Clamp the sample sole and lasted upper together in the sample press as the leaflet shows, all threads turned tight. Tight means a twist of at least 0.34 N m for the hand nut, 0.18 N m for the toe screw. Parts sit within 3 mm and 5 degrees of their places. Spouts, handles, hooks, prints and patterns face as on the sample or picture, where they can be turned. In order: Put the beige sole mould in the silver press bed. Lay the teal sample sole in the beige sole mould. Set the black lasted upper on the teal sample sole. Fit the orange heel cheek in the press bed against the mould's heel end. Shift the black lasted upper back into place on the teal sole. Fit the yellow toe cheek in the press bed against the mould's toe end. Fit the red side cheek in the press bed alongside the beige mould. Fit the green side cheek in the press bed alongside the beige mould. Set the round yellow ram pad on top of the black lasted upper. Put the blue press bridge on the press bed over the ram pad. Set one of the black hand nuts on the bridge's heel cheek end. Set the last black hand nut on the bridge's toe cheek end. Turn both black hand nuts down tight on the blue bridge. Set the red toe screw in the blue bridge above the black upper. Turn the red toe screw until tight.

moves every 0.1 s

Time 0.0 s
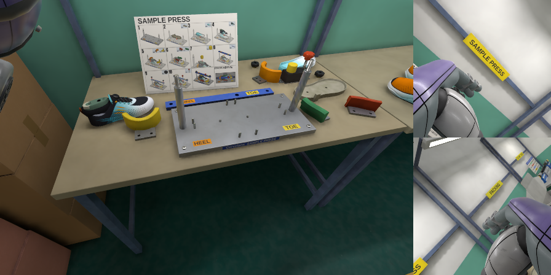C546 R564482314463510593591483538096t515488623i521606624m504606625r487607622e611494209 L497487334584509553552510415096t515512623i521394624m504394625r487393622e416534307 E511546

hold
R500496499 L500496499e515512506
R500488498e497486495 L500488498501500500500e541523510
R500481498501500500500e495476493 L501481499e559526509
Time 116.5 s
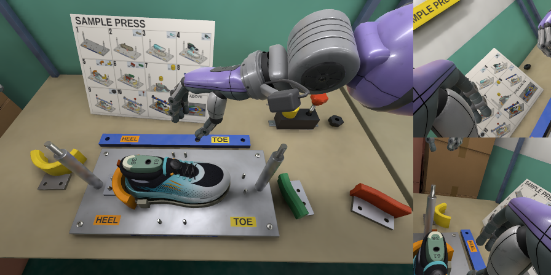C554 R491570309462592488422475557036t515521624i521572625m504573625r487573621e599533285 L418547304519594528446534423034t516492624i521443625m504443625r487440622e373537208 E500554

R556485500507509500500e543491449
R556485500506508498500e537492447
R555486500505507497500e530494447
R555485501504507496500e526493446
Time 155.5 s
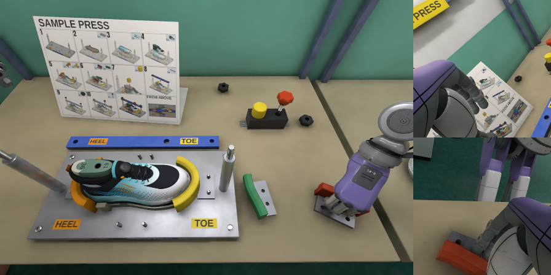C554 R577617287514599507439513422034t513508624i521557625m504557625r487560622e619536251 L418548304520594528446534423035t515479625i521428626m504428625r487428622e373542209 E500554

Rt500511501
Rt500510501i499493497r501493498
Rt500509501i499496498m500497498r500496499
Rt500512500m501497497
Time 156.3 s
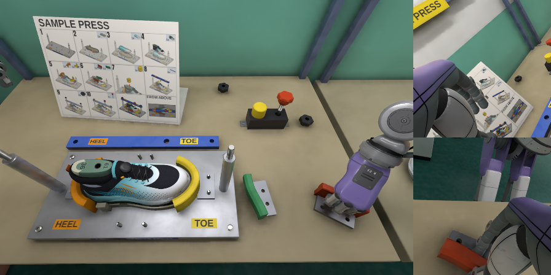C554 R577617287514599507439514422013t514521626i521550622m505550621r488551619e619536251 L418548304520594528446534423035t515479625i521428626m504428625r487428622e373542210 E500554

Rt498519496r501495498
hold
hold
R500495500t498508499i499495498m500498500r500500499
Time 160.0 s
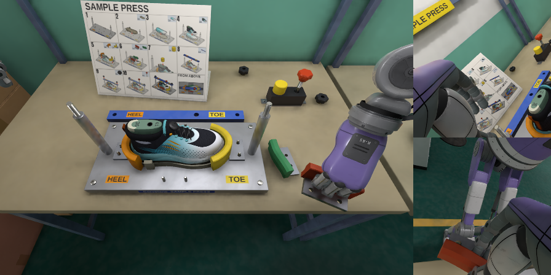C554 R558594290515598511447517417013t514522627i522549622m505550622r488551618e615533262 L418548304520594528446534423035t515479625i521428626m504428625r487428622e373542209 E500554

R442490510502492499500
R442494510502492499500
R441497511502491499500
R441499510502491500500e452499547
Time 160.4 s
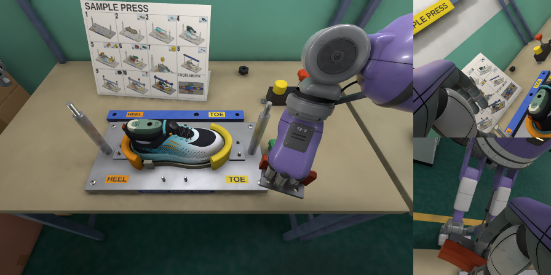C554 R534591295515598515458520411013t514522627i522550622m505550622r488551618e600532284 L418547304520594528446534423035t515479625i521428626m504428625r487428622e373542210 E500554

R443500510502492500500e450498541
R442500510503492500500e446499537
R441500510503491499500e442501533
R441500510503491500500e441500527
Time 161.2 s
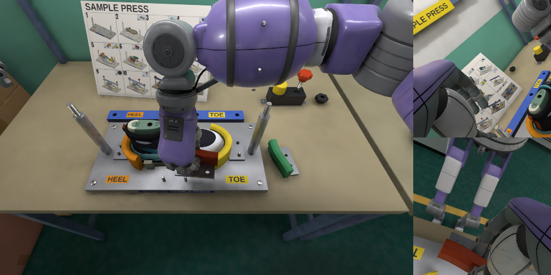C554 R486592303513596524481527406013t514522627i522550622m505550622r488551618e553532307 L418548304520594528446534423035t515479625i521428626m504428625r487428622e373542209 E500554

R459520507502494500500e456511501
R477523504e474513499
R492519502
R500512501501499501500
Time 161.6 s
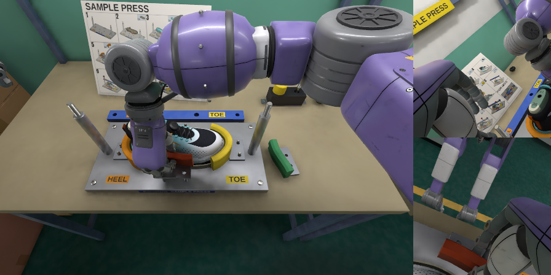C554 R475600305512596526486528405013t514522627i522550622m505550622r488551618e540537307 L418548304520594528446534423035t515479625i521428626m504428625r487428622e373542209 E500554

hold
R501500500
hold
hold
hold
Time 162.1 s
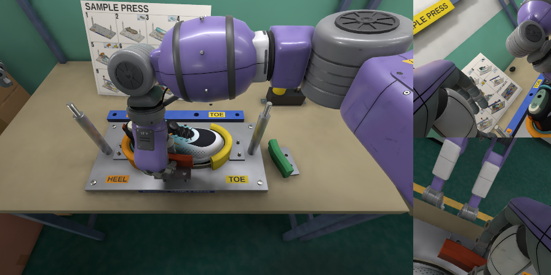C554 R475601305511596527487529405013t514522627i522550622m505550622r488551618e540537306 L418548304520594528446534423035t515479625i521428626m504428625r487428622e373542209 E500554

R500503500
R500507499
R501509499499500500500
R501508500
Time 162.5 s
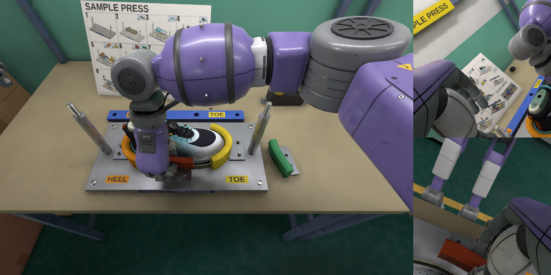C554 R475604305511596527487528405013t514522627i522550622m505550622r488551618e540539306 L418548304520594528446534423035t515479625i521428626m504428625r487428622e373542209 E500554

R500507501
R499506500
R500506500
R500505501
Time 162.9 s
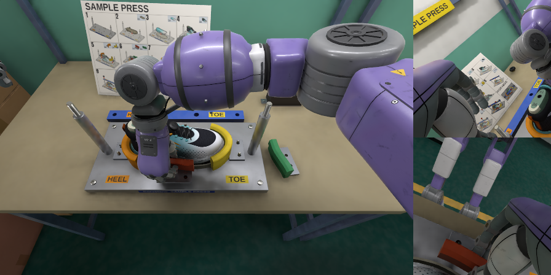C554 R475607305511596527487528405013t514522627i522549622m505550622r488551618e540541306 L418548304520594528446534423035t515479625i521428626m504428625r487428622e373542209 E500554

R500505501
R500504500
R500503500
hold
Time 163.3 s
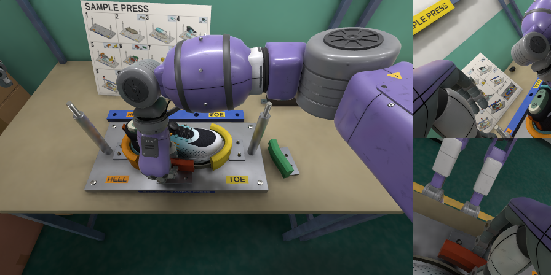C554 R475609305511596527486528405014t513521627i522549622m505550621r488550618e540542306 L418548304520594528446534423035t515479625i521428626m504428625r487428622e373542209 E500554

Rr501499500
Rt500509499
Rt500506499i499497498m500499499
Rt500502500i500499500m500499500
Rt500499500i500501500m500501500r499501500
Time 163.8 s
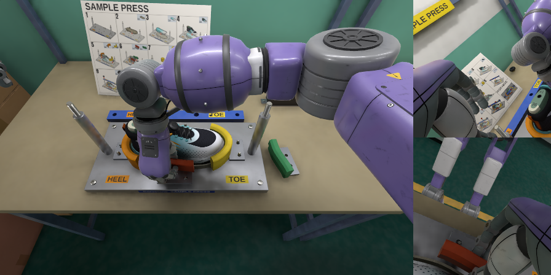C554 R475609305511596527487528405014t513520627i522549622m505550621r489550619e540542306 L418548304520594528446534423035t515479625i521428626m504428625r487428622e373542209 E500554

Rt500499500i500502500m500502500r499502500
R500500500t500498500i500502500m500503500r499503500
Rt500497499i501503500m500503500r500503500
Rt501497499i501507501m500507501r500508501
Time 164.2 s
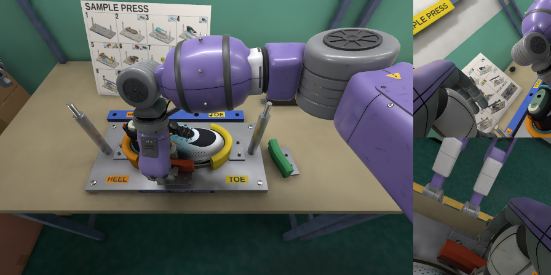C554 R475609305511596526486528405018t513519626i523552622m505553621r488553619e540542306 L418548304520594528446534423035t515479625i521428626m504428625r487428622e373542209 E500554

Rt502497498i500515502m500514502r500511502
Rt502496498i500518503m499518503r500516502
Rt502498498i498514502r500513502
Rt502499498i498508501m499508501r500510501
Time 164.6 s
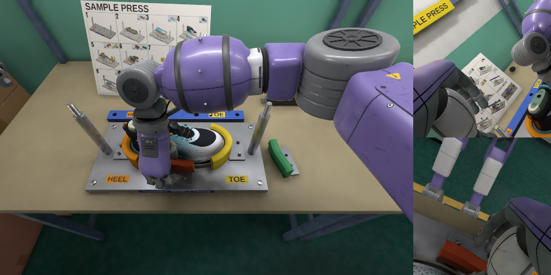C554 R475609305511596526487528405038t515517624i523570625m504571624r488570621e540542306 L418548304520594528446534423035t515479625i521428626m504428625r487428622e373542209 E500554

Rt501500499m500503501
Rt501501500
Ri500501500
Rt501502500
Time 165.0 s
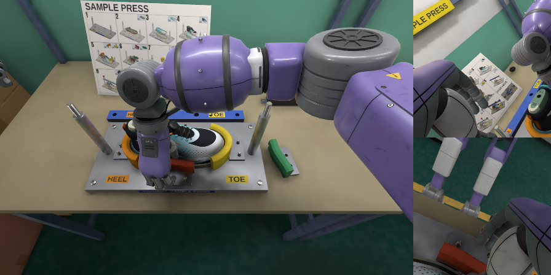C554 R475609305511596527487528405041t516518623i521573625m504574625r488574622e540542306 L418548304520594528446534423035t515479625i521428626m504428625r487428622e373542209 E500554

Rt500502501
hold
Rt499501501 Lt499508500i500507500m500507501r500507500
Lt498513500i501508501m499509502r500511500
Li501508500m499509501r500511500
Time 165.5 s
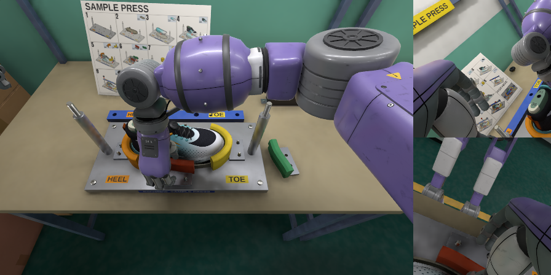C554 R475609305511596527487528405039t516519624i521574625m504574625r488574622e540542306 L418548304520594528446534423037t514485625i521433626m504434626r487434622e373542209 E500554

Rt499501500 Li500510499m500509499
hold
hold
hold
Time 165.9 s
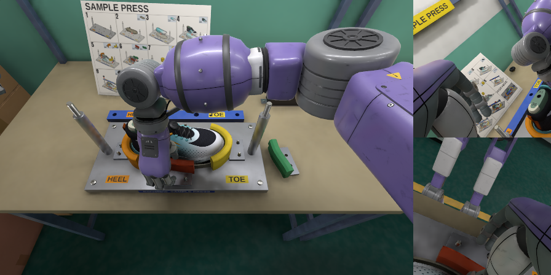C554 R475609305511596527486528405039t515520624i521574625m504574625r488574622e540542306 L418548304520594528446534423034t513492625i521443625m504442625r487440622e373542209 E500554

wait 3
R499494498
R499487496
R498475494e500484502
R499466494499501500500e502479502
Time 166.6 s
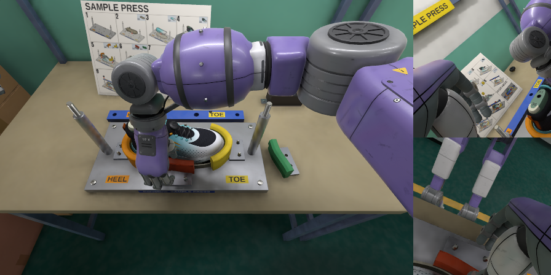C554 R475604304511596527487528405039t515520624i521574625m504574625r488574622e540539306 L418548304520594528446534423034t513492625i521443625m504442625r487440622e373542209 E500554

R508463495498507500500
R518468497496514501500
R525477500495518502500
R527483502495520502500
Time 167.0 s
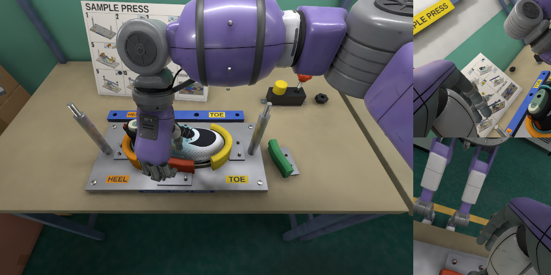C554 R481591302513597521471524407039t515520624i521574625m504574625r488574622e550533307 L418548304520594528446534423034t513492625i521443625m504442625r487440622e373542209 E500554

R528487502495520502500
R528487502496520503500e543495492
R528487502496519503500e542494490
R528487502496519503500e542495487 L501500500
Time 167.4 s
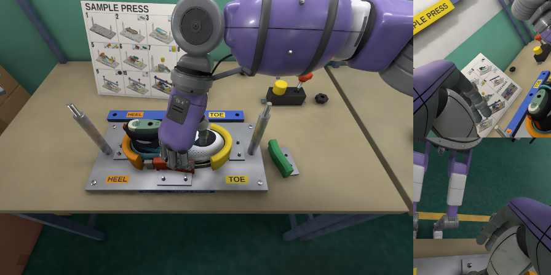C554 R492585303514598511446517418039t515520624i521574625m504574625r488574622e566531304 L418548304520594528446534423034t513492625i521443625m504442625r487440622e373542209 E500554

R529487502496520503500 L506503502500501501500
R528487501496519504500 L513507505500503501500
R529487501496519504500 L525515510499505502500
R529487501496519505500 L536520514499506503500
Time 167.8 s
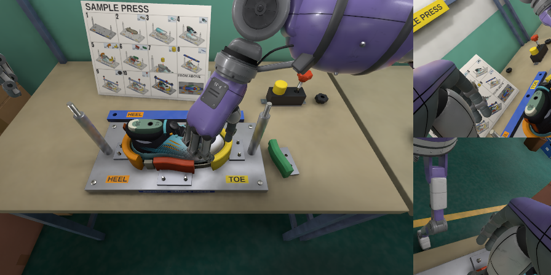C554 R503580303510599502424509435039t515520624i521574625m504574625r488574622e584531297 L423551306519594527443533425034t513492625i521443625m504443625r487440622e372540213 E500554

R529487502497519505500 L544523515500507503500
R529487502498519505500e537496471 L547523515500508503500
R528487501498519505500e535495469 L549522514500508503500
R528487501498519505500 L550520513501507502500
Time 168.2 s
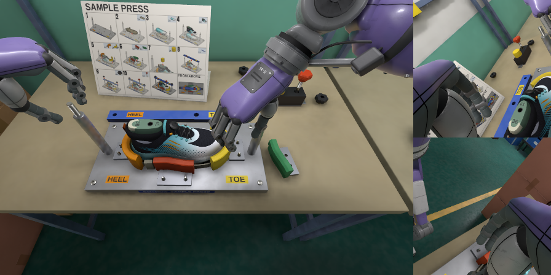C554 R515575304503600497409501458039t515520624i521574625m504574625r488574622e599530285 L442560312518595524433530432034t513492625i521443625m504443625r487440622e370532228 E500554

R529487501498520505500 L552519512502506501500
R529487501499519505500 L552517510502506501500
R529487501499520506500 L553516509502506501500e513484560
R529487501500519506500 L553515508502505500500e520486560
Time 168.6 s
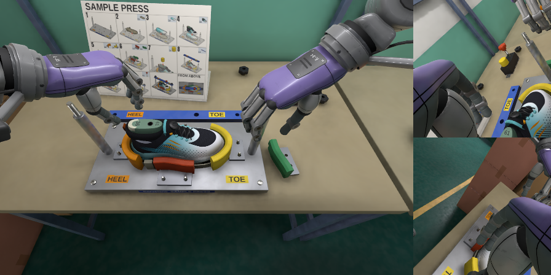C554 R526569304494600496401493485039t515520624i521574625m504574625r488574622e611529269 L463568316518595524427529438034t513492625i521443625m504443625r487440622e373525251 E500554

R529487500500519506500 L553515506502505500500
R529487500500519506500 L554517502501505501500
R529487500501519505500 L552516497501505501500
R529487500501519505500 L552517491501506502500
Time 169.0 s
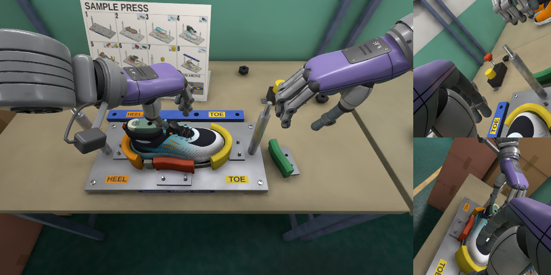C554 R538563304485599499402485512039t515520624i521574625m504574625r488574622e619529252 L485574317518595524422529444034t513492625i521443625m504443625r487440622e385524274 E500554

R529487500502519505500 L549518484501506503500
R528487499502519505500 L547519480500506504500e542512541
R528487499502520504500 L547519479499506504500e549509539
R529487500502520504500 L549520481499506506500
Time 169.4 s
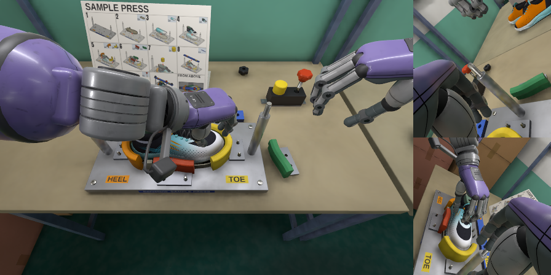C554 R549558304479598507410478538039t515520624i521574625m504574625r488574622e623529234 L505582310516596523416525451034t513492625i521443625m504443625r487440622e403529292 E500554

R529488500503519504500 L550521487498506508500
R529486500503520504500 L553520495497506509500
R528487499503519503500 L552520505496505511500e568494522
R528487499503519502500e497503468 L551520513496505513500e569489516
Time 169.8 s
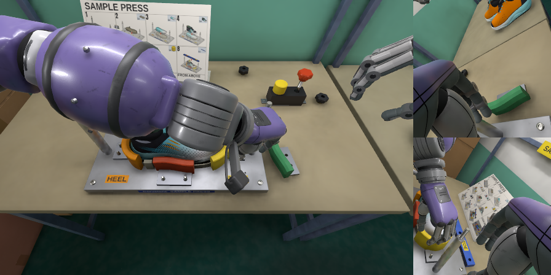C554 R561552305477596517425472560039t515520624i521574625m504574625r488574622e622528219 L526590307504598517410512457034t513492625i521443625m504443625r487440622e429530304 E500554

R528487499503519502500 L551519520496505514500e570489509
R526488499503518502500 L550520522496504514500e569496503
R519491500503514502500 L545522520497503512500e560510498
R512494500502509501500 L536524516498503509500e546529495
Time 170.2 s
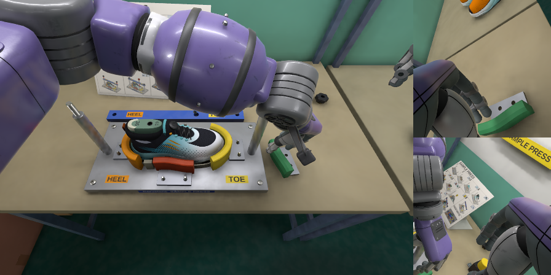C554 R571548305480594526442467575039t515520624i521574625m504574625r488574622e620530208 L545598315486598512408492462034t513492625i521443625m504443625r487440622e456528306 E500554

R506497500 L521524510499502506500e526537494
L507519505e507531496
L500512502e499518498
R499501500500500500500 Le498508500
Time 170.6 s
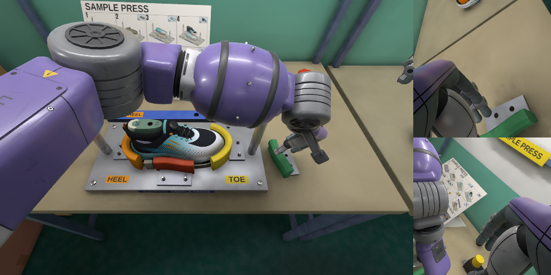C554 R573547305481594527445466577039t515520624i521574625m504574625r488574622e620530207 L550607318481597511408486464034t513492625i521443625m504443625r487440622e463540304 E500554

hold
hold
L500505500
L500512499e499515497
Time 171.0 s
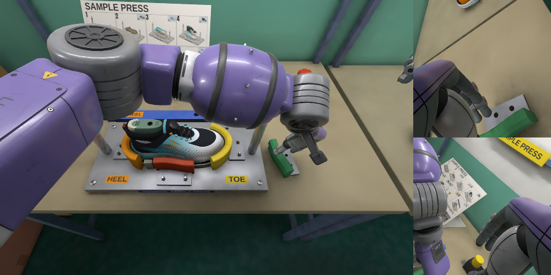C554 R573547305480594528445466577039t515520624i521574625m504574625r488574622e620530207 L550607318481597512408486464034t513492625i521443625m504443625r487440622e463541305 E500554

L500518499e499523496
L500520500e498527494
L500519500e499524494
L500513500e499518495
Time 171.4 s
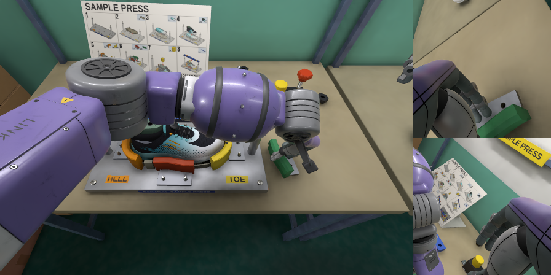C554 R573547305481594528445466576039t515520624i521574625m504574625r488574622e620530207 L550615318481598511408486464034t513492625i521443625m504443625r487440622e463551302 E500554

L500508499
hold
hold
hold
Lt502485500i500508497m500508496r500508497
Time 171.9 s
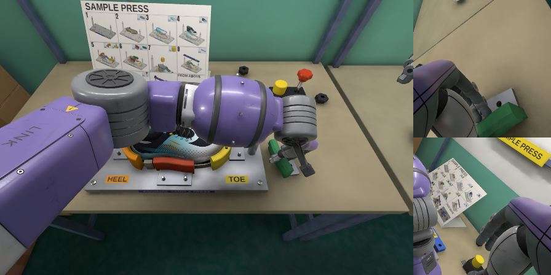C554 R573547305480594528445466577039t515520624i521574625m504574625r488574622e620530207 L550617318481597512408486464034t513492625i521443625m504443625r487440622e463553302 E500554

Lt500488501
Lt500489501i500507497m500507496r501507497
Lt500490501i499504498r501503499
Lt500487499i499505497m501502498
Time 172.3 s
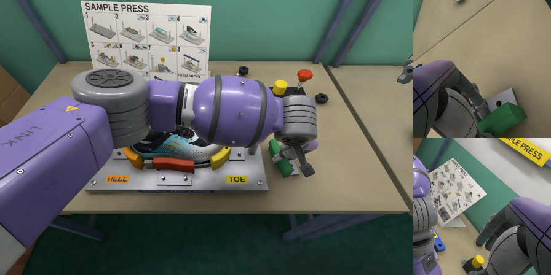C554 R573547305481594528445466576039t515520624i521574625m504574625r488574622e620530207 L550617318481597512408486464016t513481626i521450622m504450621r488449619e463553302 E500554

Lt500483498i499506497m501504497r500502499
Lt500483498i499508496m501506496r500503499
Lt499483497i500508496m500507496r500504498
Lt499482497r501505497
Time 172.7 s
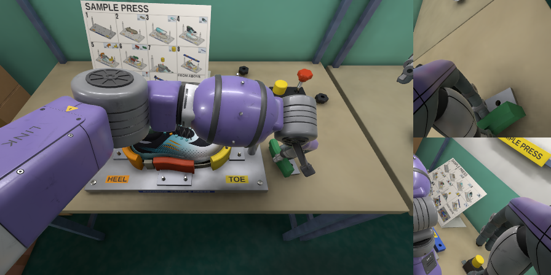C554 R573547305480594528445466576039t515520624i521574625m504574625r488574622e620530207 L550617318481597512408486464013t513479626i520450622m505451620r488449619e463553302 E500554

Lt499481497r501505497
hold
hold
L500495500t499487498i499504498m500501500r500499500
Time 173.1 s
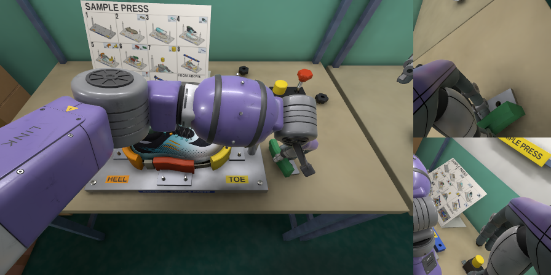C554 R573547305480594528445466576039t515520624i521574625m504574625r488574622e620530207 L550617318481598512408486464012t513478627i521451622m504451620r488450618e463553302 E500554

L500489500t499491499i499502499r500499501e497502500
L500479500e497502500
L500473500t499492499i500504498m501503498
L500473501t499493499r500504498
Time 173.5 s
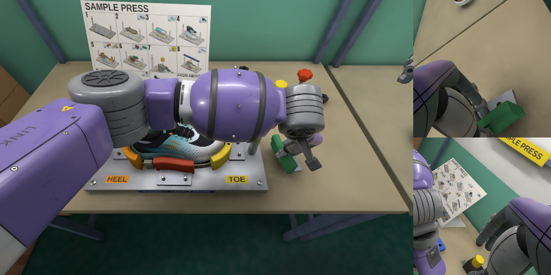C554 R573547305480594528445466576039t515520624i521574625m504574625r488574622e620530207 L550610318481598512408487464013t513477627i521449623m504449622r488448620e462553302 E500554

L500479500r500505498
L500489500
L500496500
hold
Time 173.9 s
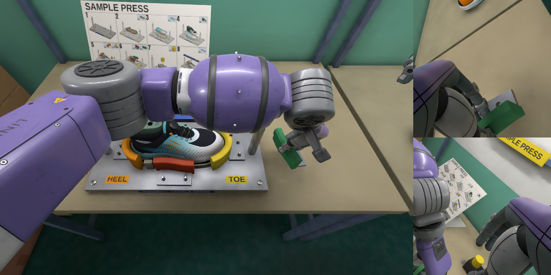C554 R573547305480594528445466576039t515520624i521574625m504574625r488574622e620530207 L550604318481597512408486464013t513478627i521449622m505450621r488450619e462550303 E500554

Lr501500499
L500498500m500502499r501499499
L500491500i499503499
L500482500t499492499
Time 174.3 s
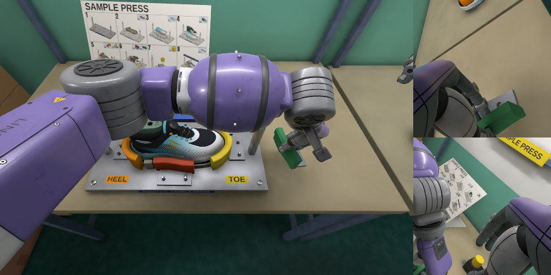C554 R573547305480594528445466577039t515520624i521574625m504574625r488574622e620530207 L550603318481598512408486464013t513477627i521449622m505449621r488448619e462550303 E500554

L498466501500499500500m500502499r500503499
L495453502500497500500e496472506
L490446503500494500500e493457507
L486442505499492501500e491446506
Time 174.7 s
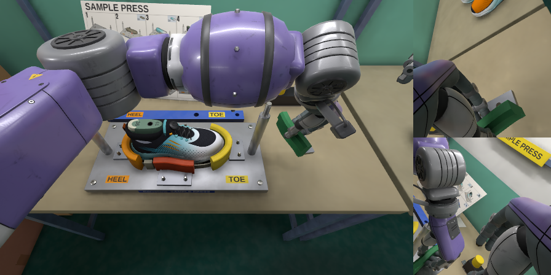C554 R573547305480594528445466576039t515520624i521574625m504574625r488574622e620530207 L548586318481598511409487460013t513477627i521449623m505449622r488449619e460539305 E500554

L482445506499490501500e489446503
L479446508499489501500e487458501
L477446508499488502500e487464498
L475446509499487502500
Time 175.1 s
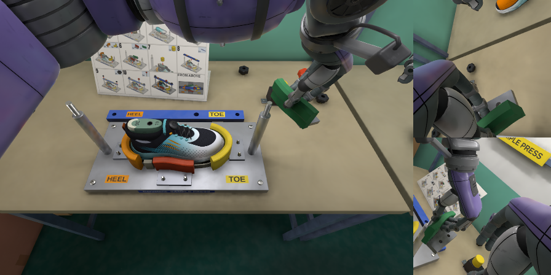C554 R573547305480594528445466577039t515520624i521574625m504574625r488574622e620530207 L540564321478597506416484447013t513477627i521449623m505449622r488449619e455520306 E500554

L473450510500485502500
L468461512499483502500
L465472513499481502500
L464486513498480502500
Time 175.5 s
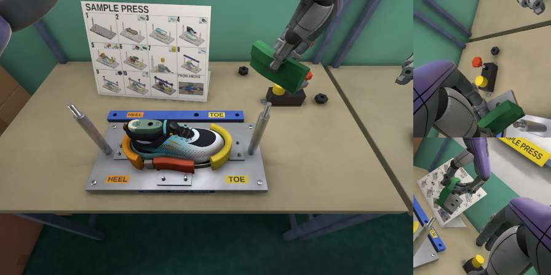C554 R573547305480594528445466576039t515520624i521574625m504574625r488574622e620530207 L527548326475597500431482430013t513477627i521449623m505449622r488449619e448511304 E500554

L463495514498479502500
L464498514498480502500e478495497
L463500514498480502500e479496497
L462500513498480502500e480498497
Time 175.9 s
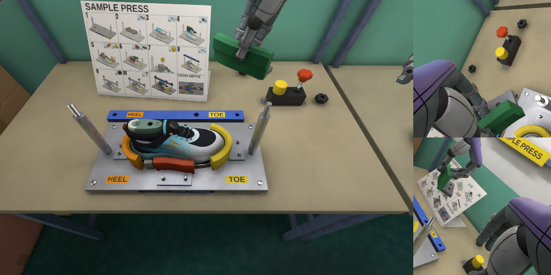C554 R573547305480594528445466577039t515520624i521574625m504574625r488574622e620530207 L512546331475596489455479413013t513477627i521449623m505449622r488449619e439509303 E500554

L463501513498480501500e480500497
L462505514498480501500e480501497
L462513514498480501500
L462525513498480502500
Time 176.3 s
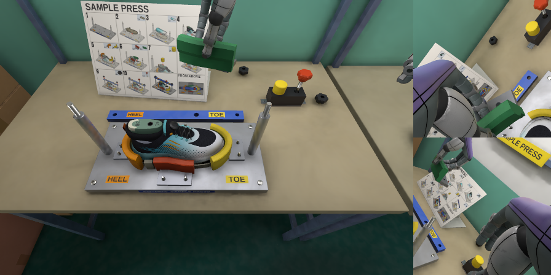C554 R573547305480594528445466576039t515520624i521574625m504574625r488574622e620530207 L496549336478595480481475405013t513477627i521449623m505449622r488449619e431510302 E500554

L466538512498482501500
L469546511498483501500
L473551510499485500500e483525499
L475554508499487501500e484526498
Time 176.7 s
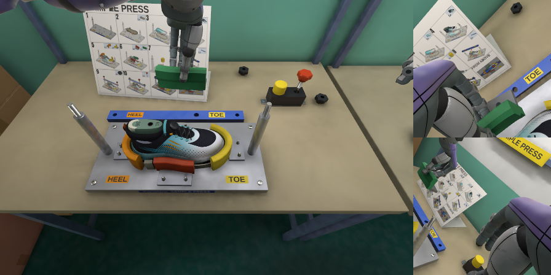C554 R573547305480594528445466576039t515520624i521574625m504574625r488574622e620530207 L484566340483595472505473404013t513477627i521449623m505449622r488449619e423520302 E500554

L479555506499489501500e487527498
L484555505499491500500e493527499
L490555504500494500500e496527499
L494553502500497500500e499530499
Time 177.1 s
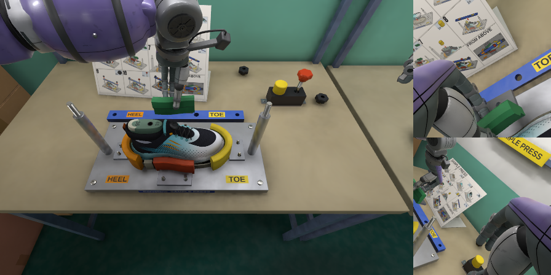C554 R573547305480594528445466576039t515520624i521574625m504574625r488574622e620530207 L477589342486594469518471406013t513477627i521449623m505449622r488449619e419530301 E500554

L498541501e501526499
L500525501
L501511500
hold
